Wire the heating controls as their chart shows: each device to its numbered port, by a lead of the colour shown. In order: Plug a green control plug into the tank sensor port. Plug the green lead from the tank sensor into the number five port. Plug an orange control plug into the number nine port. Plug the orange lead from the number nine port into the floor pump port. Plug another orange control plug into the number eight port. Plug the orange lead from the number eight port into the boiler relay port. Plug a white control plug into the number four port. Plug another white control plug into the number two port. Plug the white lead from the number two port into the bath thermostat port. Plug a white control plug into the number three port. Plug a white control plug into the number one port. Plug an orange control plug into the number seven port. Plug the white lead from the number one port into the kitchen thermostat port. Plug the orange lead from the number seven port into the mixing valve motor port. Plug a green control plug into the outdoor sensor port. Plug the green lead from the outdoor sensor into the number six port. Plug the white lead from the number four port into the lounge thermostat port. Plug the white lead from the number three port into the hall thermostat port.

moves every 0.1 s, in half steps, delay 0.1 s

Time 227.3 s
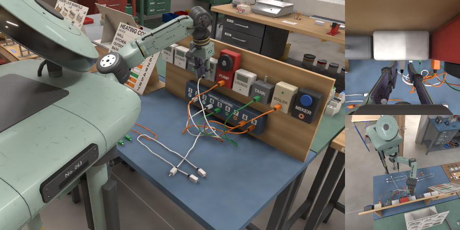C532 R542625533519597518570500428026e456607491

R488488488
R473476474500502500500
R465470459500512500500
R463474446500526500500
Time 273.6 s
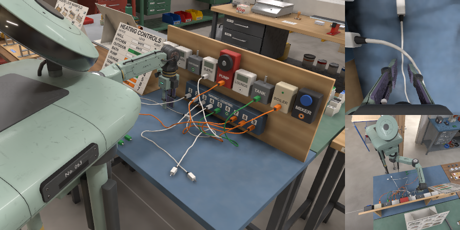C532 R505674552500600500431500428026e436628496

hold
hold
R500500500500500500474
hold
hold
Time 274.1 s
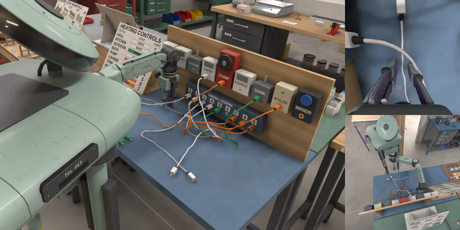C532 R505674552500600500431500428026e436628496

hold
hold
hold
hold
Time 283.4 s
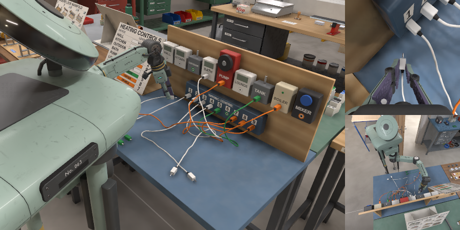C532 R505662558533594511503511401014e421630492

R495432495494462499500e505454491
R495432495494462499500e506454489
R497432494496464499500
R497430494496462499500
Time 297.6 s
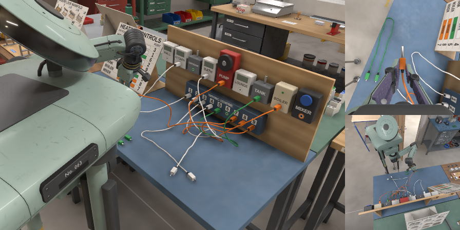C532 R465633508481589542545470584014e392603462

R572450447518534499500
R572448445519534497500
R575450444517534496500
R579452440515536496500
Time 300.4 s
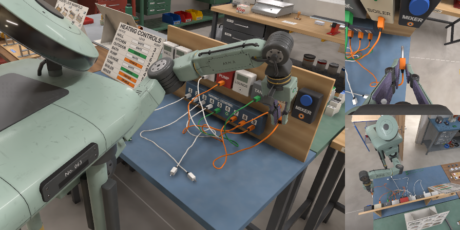C532 R595620443530594515574487434014e504602470

R540518532
R528512528500500500500
R519510523
R514506518
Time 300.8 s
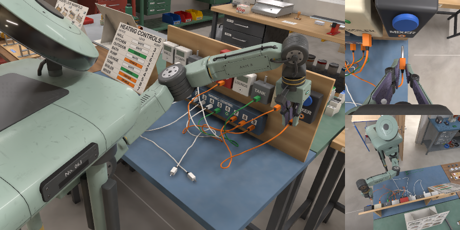C532 R605624449526596512570490429014e511604464

R509504511
hold
hold
hold
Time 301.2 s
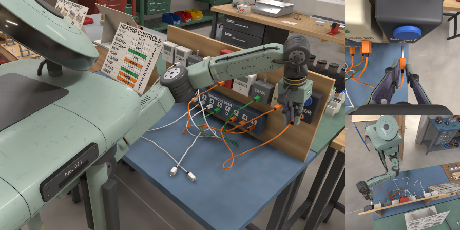C532 R607625451526596512570490429014e512605464

hold
R502500502
R503500505
R505498507498502500500
R505498507
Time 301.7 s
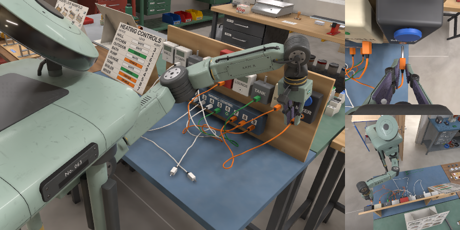C532 R608625452526596512570490429014e512605464

R507500507
R511500510
R512500512
R514500514
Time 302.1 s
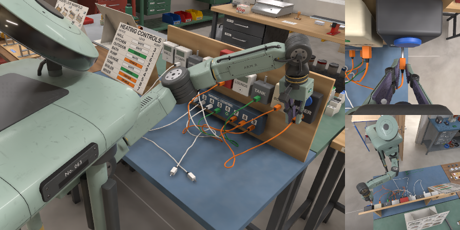C532 R610625454526596511569489429014e513605463

R514500514
R514500514
R516500516
R516500516
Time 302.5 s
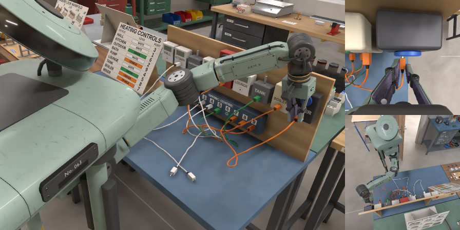C532 R612625457526596510569489429014e516606460

R518500519
R518500519
R514500514
hold
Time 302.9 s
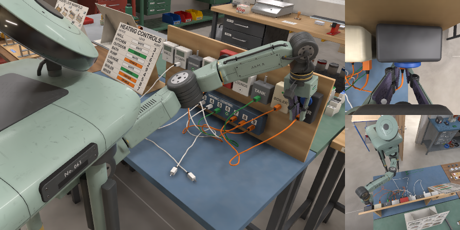C532 R614625459525596510569489429014e518606457

R507500507
R503500505
R500500502
R498500500
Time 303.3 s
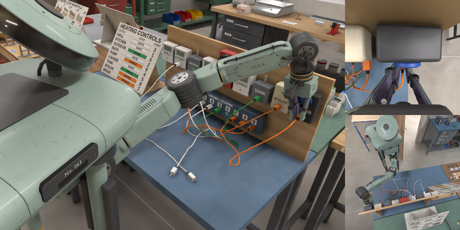C532 R614625459525596511569489429014e518606457

R496500499
hold
hold
R498498500500500502515
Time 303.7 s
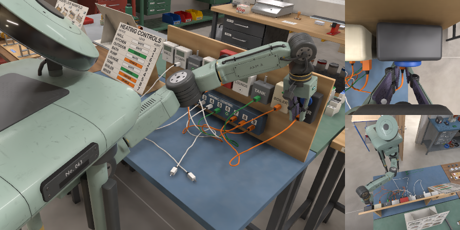C532 R614625459527596511569489429014e517606459

R498498498500500502512
hold
hold
hold
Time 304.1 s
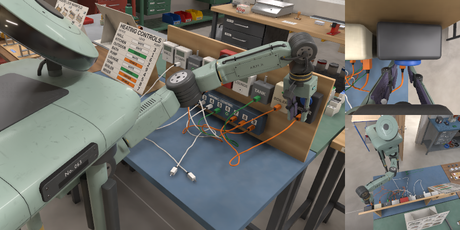C532 R614625458526596511569489429026e517606459

R498498500
R495494495500500498500
R482480483503500496500e476488515
R467468473503502494500e466478524
R450464471503510492500e450482541
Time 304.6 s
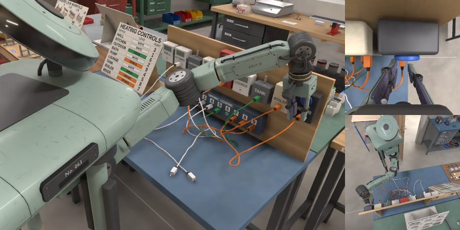C532 R612623457527595512569489429026e515605460

R435472477503518492500e438490556
R415492490505524493500e421504572
R401508502507528493500e410516580
R395518512507528495500e402526579
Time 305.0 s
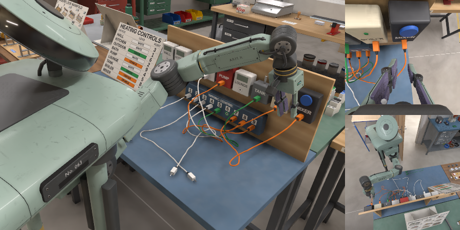C532 R599618452535593512560488421026e502603471

R397520514507528495500e406528568
R395522514508528497500e407534560
R395522514508528497500e410538550
R397522514508528499500e411540542
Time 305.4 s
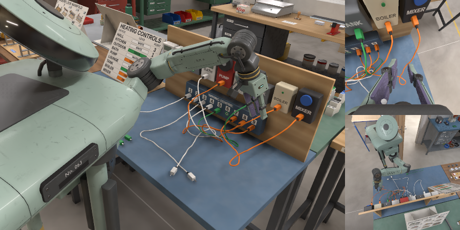C532 R577622454542590510542491410026e481609487

R395522514510528501500e412542536
R393520513510528501500e409538528
R395522514510528503500e395522518
R395522516509528505500e393524511
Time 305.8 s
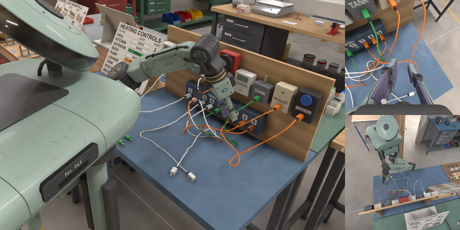C532 R555626457545589508523497403026e462617494

R397520514509526505500e395520501
R395524514509526507500e390522495
R393524515507526509500e396534492
R394528522507528509500e389536482
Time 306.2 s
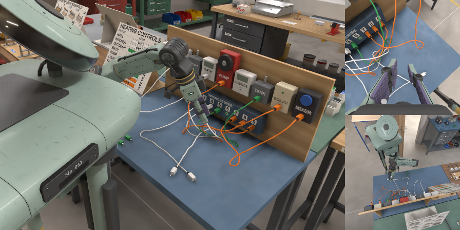C532 R532631459544589507504506400026e438622495

R399532528507528511500e385526470
R401534531504526513500e388526462
R401536531504526513500e390526452
R403536531502528512500e397524445
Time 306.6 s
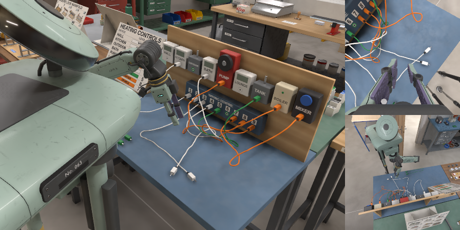C532 R510637465539592503483510402026e414629489

R403536533500528512500e398516433
R405536531498528512500e404504424
R405536531496528512500e409496417
R403536531497528510500e424504421
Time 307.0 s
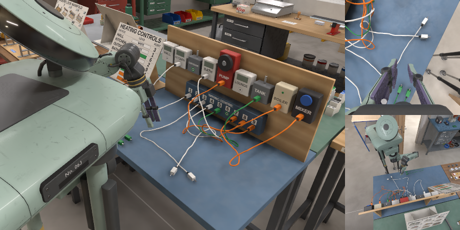C532 R489645471532595496463509408026e392633475

R403536533495528507500e434506422
R409538530493528505500e442496421
R416540527493528505500e454480425
R437540519495524503500e470480443
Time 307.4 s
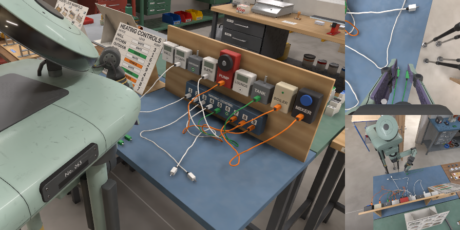C532 R469653478526596486444503417026e377634458

R462540513498518502500e481488463
R481534507500510502500e490500482
R489528505e493510491
R495522503e498510498
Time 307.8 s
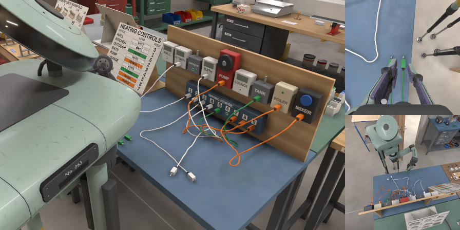C532 R459662481523595480434500425026e372632449

R497516504e500508500
R498508502e498504498
R498504500
hold
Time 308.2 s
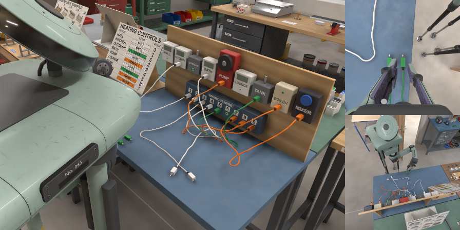C532 R458665481522596480433500425026e371634448

hold
hold
R500504500
R500508500
R500514498502500502500
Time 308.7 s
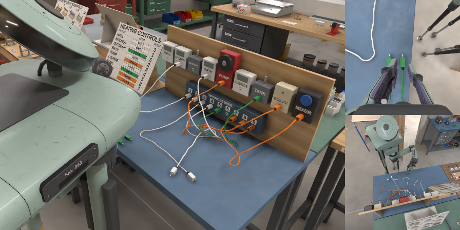C532 R458666481522596481434500425026e371634448

R500520498503498505500
R500524498
R500524498
R500520500
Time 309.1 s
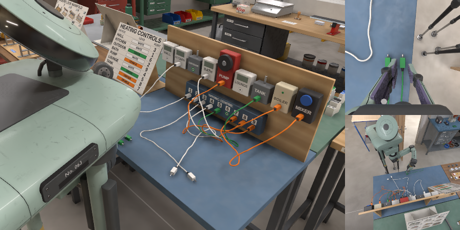C532 R458670481520596482434500425026e371636448

R500514500e497504495
R500508500502500500500e499498496
hold
hold
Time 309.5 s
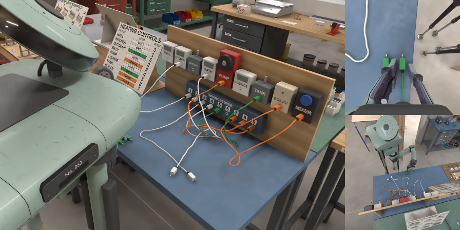C532 R458673481520596482434500425026e371637447

R500502500500500500474
hold
hold
hold
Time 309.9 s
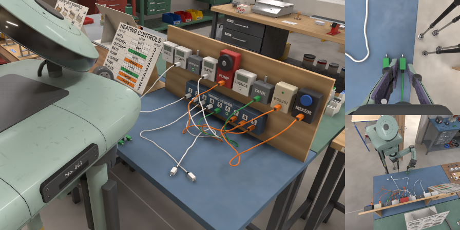C532 R458673481520596483434501425019e370637447

hold
hold
hold
hold
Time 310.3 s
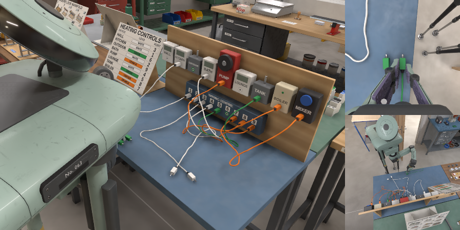C532 R458673481520596483434501425014e370637447

hold
hold
R500490502
R503474505
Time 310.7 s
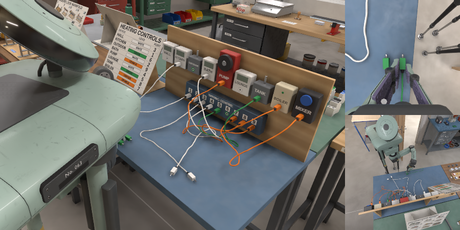C532 R458673481520596483434500425014e370637447

R509446509500496500500e509464511
R514424514500488500500e514446514
R523422523500478500500e520438517
R536434533498468500500
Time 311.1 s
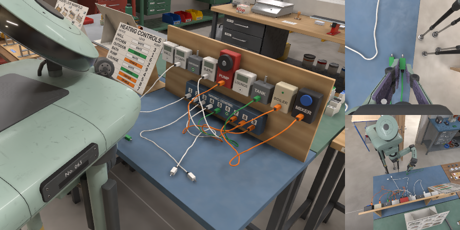C532 R460663483521596484437500422014e372630449

R547448543498462500500
R554458550500462500500e536444531
R553468552502462500500e538448530
R553470554502462498500e539450526
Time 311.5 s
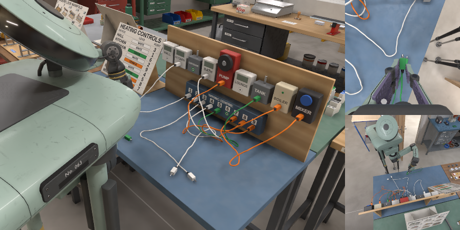C532 R469651491524596488459499409014e379618456

R555468554502462498500e542462532
R555468552502462500500e544482545
R555470554502462500500e548492549
R553470554502462498500e550496547
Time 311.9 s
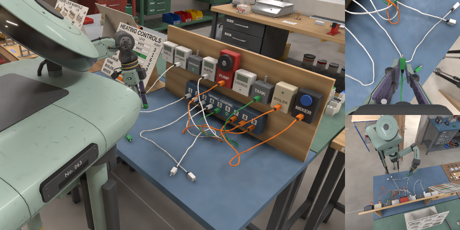C532 R481644503526597496486499401014e389610464

R553470552502462498500e550494543
R553468552502462500500e556492544
R553470554500462500500e561492543
R553470554500462500500e563496541
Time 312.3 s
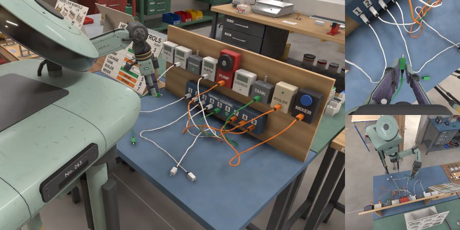C532 R492637514526597503514500401014e400608474

R555470552502462500500e564486533
R555468552502462500500e568486532
R553468554502462500500e571490530
R555470556502462500500
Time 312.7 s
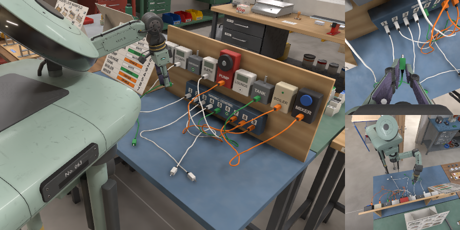C532 R504630525524597510541499409014e415606482

R555474554502462500500
R555474554502462498500e580494521
R546484547502472498500e570504520
R537500538502484500500
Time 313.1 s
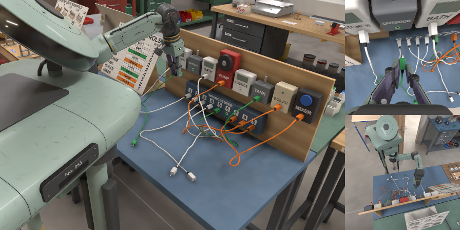C532 R515624537520597516564499423014e432603487

R527504526502492500500
R520506519
R512506514
R510506512
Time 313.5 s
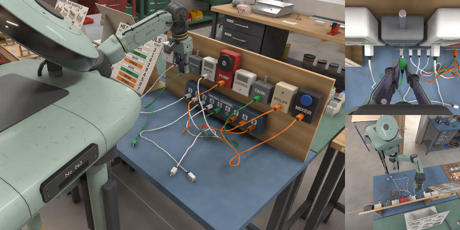C532 R522624543519597518570499429014e441604489

hold
R504502503
hold
hold
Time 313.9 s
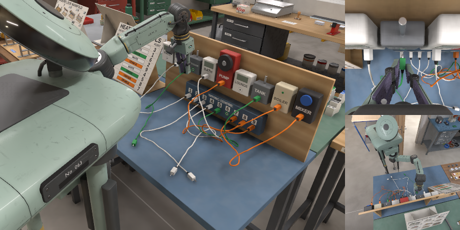C532 R523625545519597518570500429014e443604489

hold
R502498502
R503498505
R507498507500498502500
R509498509
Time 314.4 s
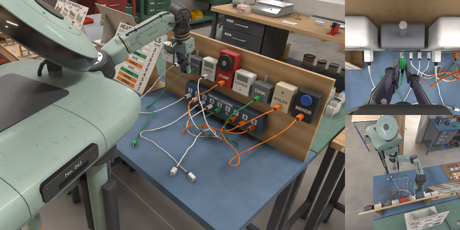C532 R524625546519597518570500429014e444604489

R510498512
R512500512
R512500514
R514500514
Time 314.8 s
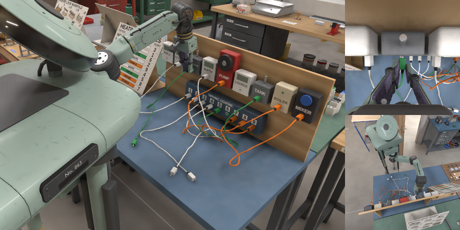C532 R526625548517597517571500429014e448604490

R514500514
R512500512
R507500507
R503500505
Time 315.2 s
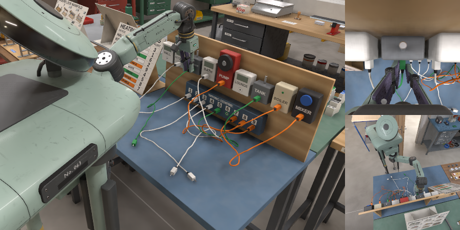C532 R527625549516597516571500429014e452604490

R502500502
R498500500
hold
hold
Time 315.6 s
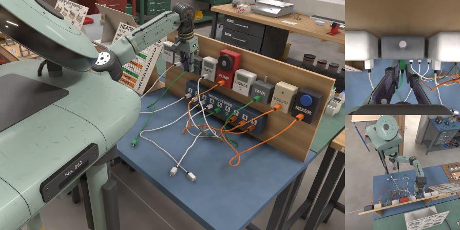C532 R527625549518597518571500429014e450604490

R498498500500500500514
R498498500500500500512
hold
hold
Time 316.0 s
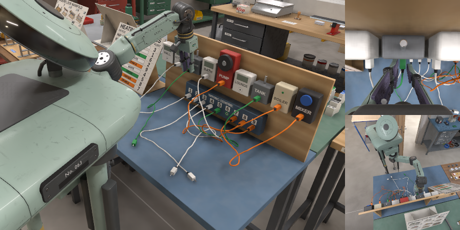C532 R527625549518597518571500429025e450604490

hold
R498500498
R497496494
R486482484500502500500e483486494
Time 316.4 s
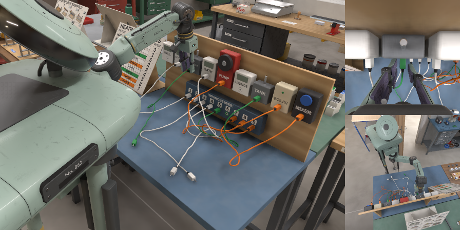C532 R526625548518597518571500429026e449604490

R472470472500508500500e467480489
R459468458500526500500e451490491
R455478447498546500500e439500491
R450496438498562500500e428518496
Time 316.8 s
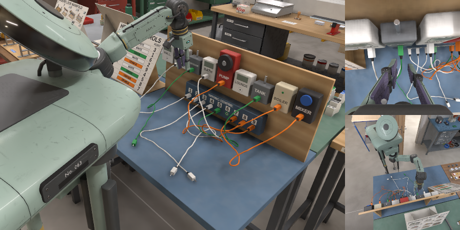C532 R520619541520597516561501421026e442602488

R447512430500570500500e425534502
R448522426498572500500e427542500
R448528424498572502500
R446528424498572502500e438536493
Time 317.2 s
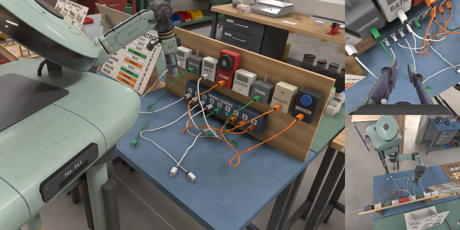C532 R509622526525597505515501401026e427607487

R448528426498572500500e440520483
R446530424498574500500e437510475
R446536424498574502500e441506472
R446544426496574501500e445510472
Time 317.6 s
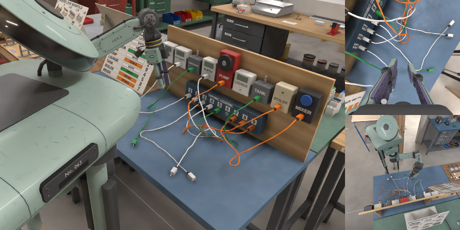C532 R498628510524597492464502407026e413613484

R447554430496572501500e447514472
R452560439498572500500e453512473
R453566443498574500500e459520478
R455566445498572502500e465516479
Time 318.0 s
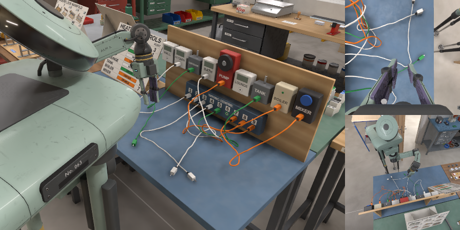C532 R487640496516597481422501438026e401615478

R455566447498572502500e465508475
R458566452498572502500e474506480
R463564459498570500500e480504483
R474556472498560500500e490498488
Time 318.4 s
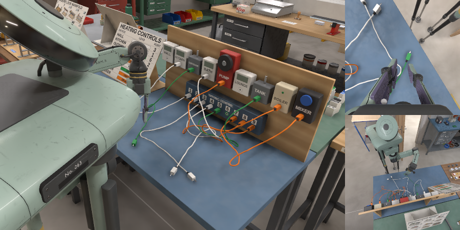C532 R478654485504597475401500486026e394618473

R484544484500546500500e497488492
R495534493500526500500e501490496
R500526500500510500500e500498500
R500520502
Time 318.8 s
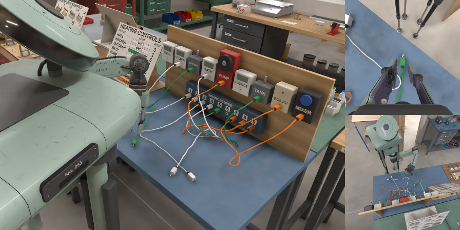C532 R475663482497597474401500514026e392617471

R500514500
hold
R500504500
hold
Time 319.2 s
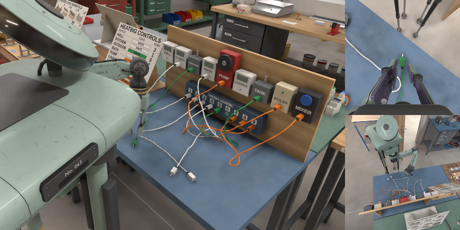C532 R475665482496597474401500515026e392618471

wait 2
R500502500
R500506500
R500514498
R498522498
